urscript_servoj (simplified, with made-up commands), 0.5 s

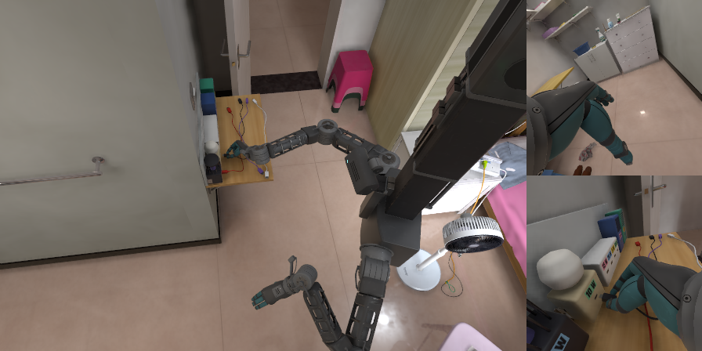R joints 82 30 -80 76 29 -76 136, 780 -193 849, 67 28 -69, 37 -93 -2, 3, tips 15 34 125, 16 59 126, 7 44 67, -10 41 59. L joints -5 73 30 139 52 -104 72, 415 422 900, 17 -1 -99, -74 -66 -12, 96, tips 15 12 123, 21 -106 124, 4 -106 125, -13 -107 122. Torso joints 113. Base. Camera 371 719 2357, 12 -48 -87, -96 -27 1
right: servoj([1.4375, 0.5214, -1.3985, 1.3344, 0.5054, -1.3233, 2.3684])
right: rq_move(248)
right: set_thumb([0.015, 0.034, 0.125])
right: set_index([0.016, 0.059, 0.126])
right: set_middle([0.007, 0.044, 0.067])
right: set_ring([-0.010, 0.041, 0.059])
left: servoj([-0.0929, 1.2695, 0.5304, 2.4279, 0.9119, -1.8079, 1.2591])
left: rq_move(0)
left: set_thumb([0.015, 0.012, 0.123])
left: set_index([0.021, -0.106, 0.124])
left: set_middle([0.004, -0.106, 0.125])
left: set_ring([-0.013, -0.107, 0.122])
set_torso([0.113])
set_base([0.000, 0.000, 0.0000])

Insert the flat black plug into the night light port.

right: servoj([1.4591, 0.4855, -1.3807, 1.2487, 0.5876, -1.3007, 2.2392])
right: rq_move(255)
right: set_thumb([0.015, 0.042, 0.123])
right: set_index([0.017, 0.050, 0.124])
left: servoj([-0.0925, 1.2703, 0.5294, 2.4279, 0.9123, -1.8075, 1.2602])
